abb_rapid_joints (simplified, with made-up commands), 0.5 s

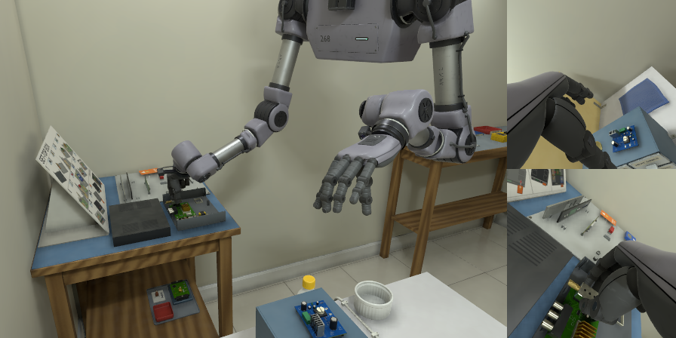R joints 10 2 61 -37 -82 110, 412 -407 38, -1 -4 -100, -20 -98 5, 16, tips 15 31 124, 22 63 126, 5 62 125, -12 43 56, -28 40 51. L joints -15 10 132 0 -60 0, 437 315 293, 35 14 -93, -94 10 -34, 96, tips 15 12 123, 26 -105 124, 5 -106 125, -16 -106 122, -40 -102 103. Torso joints 639. Base. Camera 915 654 566, -59 -73 -34, -78 62 1
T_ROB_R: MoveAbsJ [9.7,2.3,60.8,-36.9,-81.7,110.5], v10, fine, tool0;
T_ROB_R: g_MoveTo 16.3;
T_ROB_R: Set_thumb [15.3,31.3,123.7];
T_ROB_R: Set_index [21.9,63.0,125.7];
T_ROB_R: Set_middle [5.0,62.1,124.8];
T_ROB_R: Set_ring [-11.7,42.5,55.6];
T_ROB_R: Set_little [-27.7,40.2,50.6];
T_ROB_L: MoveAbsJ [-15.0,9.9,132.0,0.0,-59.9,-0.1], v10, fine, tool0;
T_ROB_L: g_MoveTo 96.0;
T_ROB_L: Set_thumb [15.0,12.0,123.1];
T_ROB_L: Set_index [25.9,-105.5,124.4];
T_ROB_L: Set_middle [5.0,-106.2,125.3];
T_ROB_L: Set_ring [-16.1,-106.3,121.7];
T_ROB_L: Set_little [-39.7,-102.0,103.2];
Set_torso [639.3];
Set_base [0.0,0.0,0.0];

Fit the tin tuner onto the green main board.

T_ROB_R: MoveAbsJ [10.2,2.3,58.1,-37.6,-79.6,111.9], v30, fine, tool0;
T_ROB_R: g_MoveTo 1.3;
T_ROB_R: Set_thumb [18.5,54.4,114.7];
T_ROB_R: Set_index [21.1,50.2,120.8];
T_ROB_R: Set_middle [5.0,49.8,119.1];
T_ROB_R: Set_ring [-11.6,42.6,55.5];
T_ROB_R: Set_little [-27.3,39.4,51.0];
T_ROB_L: Set_index [25.9,-105.4,124.4];
Set_base [0.1,-0.2,0.0];
